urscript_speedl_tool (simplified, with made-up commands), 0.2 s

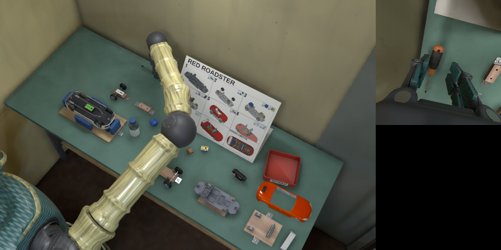R -93 1513 1147, 6 99 10, -56 11 -82, 48. Camera 2355, 1 87 50, 100 -1 0

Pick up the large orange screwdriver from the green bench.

speedl(in_tool([0.003, -0.022, 0.093, -0.14, -0.02, 0.00]), a=5)
rq_move(156)
